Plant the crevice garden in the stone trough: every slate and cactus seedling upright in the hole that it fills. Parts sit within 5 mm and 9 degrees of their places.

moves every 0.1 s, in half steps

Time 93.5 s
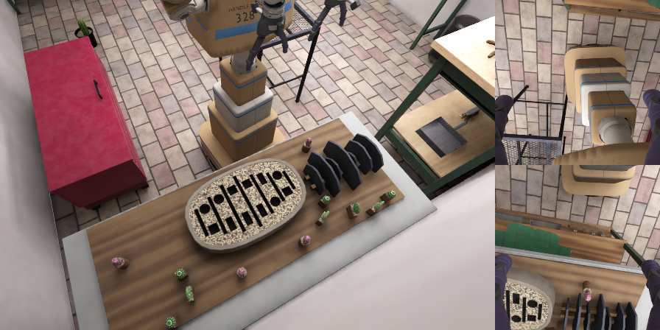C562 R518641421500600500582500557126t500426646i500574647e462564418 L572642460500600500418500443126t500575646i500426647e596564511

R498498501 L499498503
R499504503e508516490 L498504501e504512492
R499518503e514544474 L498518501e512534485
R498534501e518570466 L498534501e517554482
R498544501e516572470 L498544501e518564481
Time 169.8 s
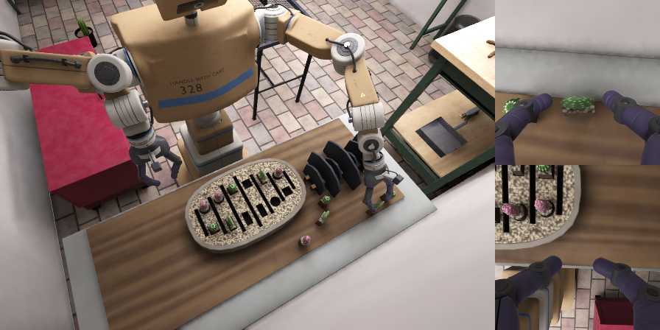C562 R446661323511597478411500454031t500476646i500524647e384584346 L612697318537576446418500443050t500534646i500467646e575626408

L498542504
L497524502
L497508502
hold
hold
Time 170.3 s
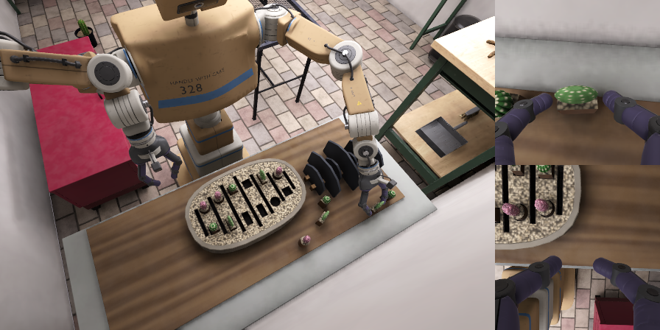C562 R446661323511597478411500454031t500476646i500524647e384584346 L612703318537575446418500443050t500534646i500467646e575630407

hold
Lt500495500i500505500
hold
Lt500494500i500505500
Lt500494500i500505500
Lt500494500i500505500
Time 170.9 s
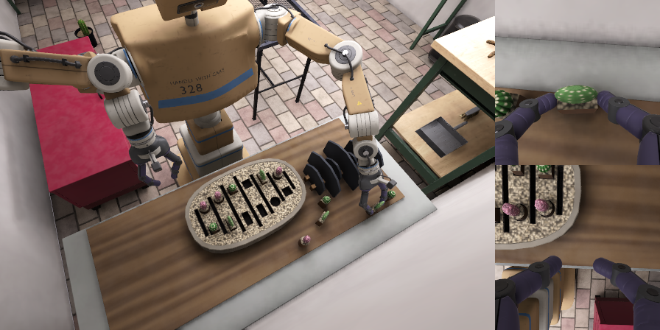C562 R446661323511597478411500454031t500476646i500524647e384584346 L612703318537576446418500443037t500527646i500473647e575630407

Lt500499500i500501500
Lt500497499i500505499
hold
L499482503t500495499i500506499
L498454504
L495424503500504500500
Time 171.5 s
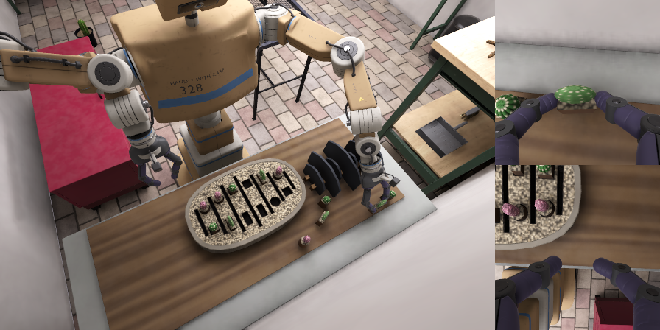C562 R446661323511597478411500454031t500476646i500524647e384584346 L612697318537575446418500443034t500525646i500474647e575628408

L489404502500514500500
L471402500500524500500t500497499
L447418500500530500500
L428444497500534500500
L418470492500536500500
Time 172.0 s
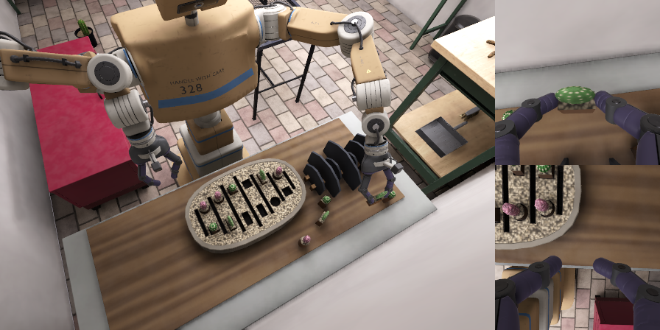C562 R446661323511597478411500454031t500476646i500524647e384584346 L599677317523575438406500465033t500524646i500474647e578614415

L418490492500536500500
L416500494501538502500
L421502493501538502500
L423502493500538500500
L423502493500538500500
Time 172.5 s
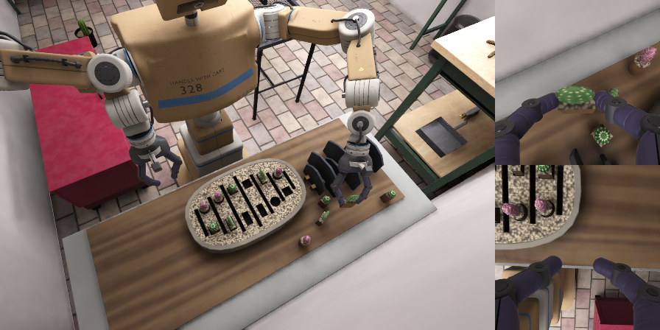C562 R446661323511597478411500454031t500476646i500524647e384584345 L577678315501576435400501499033t500524646i500475647e578613416

L426502494500536500500t500496499i500506498
L426502494498536501500
L426502494499538503500
L428502493501538502500
L428502493500536500500
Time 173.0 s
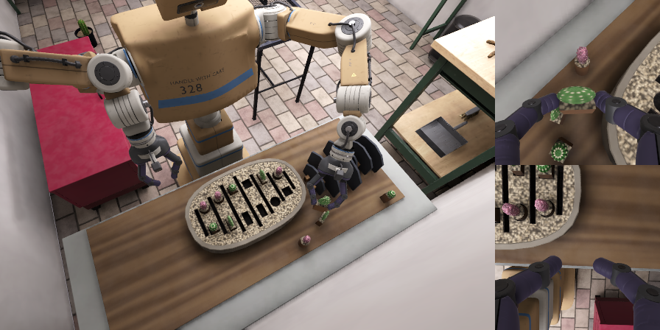C562 R446661323511597478411500454031t500476646i500524647e384584345 L557679312478576438406500534032t500524646i500476646e575614412

L426502494500536500500
L425502492500536500500
L425502492500536500500
L423502493500536500500
L421502493500538500500
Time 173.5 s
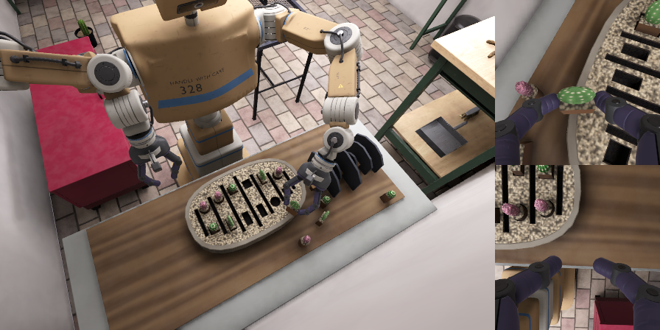C562 R446661323511597478411500454031t500476646i500524647e384584346 L536681310459576450423500563032t500524646i500476646e567615404

L420502491498536501500
L414502490498536501500
L407504490500536500500
L408506492500534500500
L418510492500528500500
